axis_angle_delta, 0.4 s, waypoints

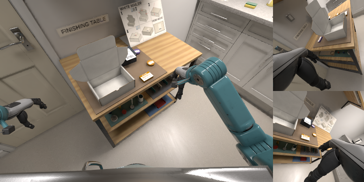R 459 -195 1004, 0 0 -100, 100 0 0, 96, tips 15 -12 123, 21 106 124, 4 106 125. L 354 431 942, 0 0 -100, -99 12 0, 78, tips 15 0 125, 21 -94 126, 4 -93 125. Base. Camera 108 -2 1458, 58 -1 -81, -2 -100 0

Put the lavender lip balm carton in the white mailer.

right position: 0.1 0.0 -0.1; rotation: -0.75 0.64 -0.12 0.2
left position: 0.1 0.0 0.0; rotation: -0.78 -0.62 -0.07 0.1; gripper: 7.9; thumb: 0.0 0.0 0.0; index: 0.0 0.0 0.0; middle: 0.0 0.0 0.0
base: 1.1 12.3 -14.1
